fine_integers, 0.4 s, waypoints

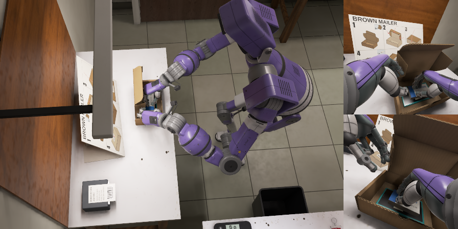R 550 27 50, 14 34 -93, 99 0 15, 8, tips 15 35 125, 21 58 126, 4 58 125, -12 58 121. L 555 105 130, 0 -65 -76, -100 0 0, 38, tips 15 -20 124, 24 -72 125, 6 -75 125, -10 -40 66. Base. Camera 554 836 1614, -6 -43 -90, -100 8 3
55013,2692,5042,-20660,-21196,-5212,832,1490,3486,12462,2115,5795,12553,402,5843,12535,-1222,5778,12123,55501,10465,12997,18172,-18125,6650,3826,1524,-1979,12425,2352,-7155,12482,594,-7454,12503,-1009,-3979,6595,0,0,0

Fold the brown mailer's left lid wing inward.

54973,2711,4512,-20593,-21089,-5125,840,1496,3465,12467,2111,5810,12597,385,5901,12488,-1321,6528,12422,55409,12039,13004,18150,-18131,6641,3951,1526,-1965,12426,2476,-7373,12566,597,-7435,12498,-1009,-4007,6537,3,6,0
